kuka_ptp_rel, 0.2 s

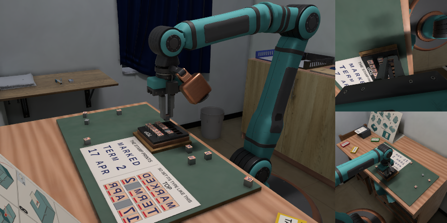R joints 24 -20 119 0 81 -90, 415 -157 73, 0 0 -100, -91 41 0, 15. Camera 1077 360 404, -74 -57 -36, -61 79 0

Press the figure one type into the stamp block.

PTP_REL {A1 -0.09, A2 0.14, A3 0.65, A4 0.00, A5 -0.79, A6 0.09}
GRIP(0.4)
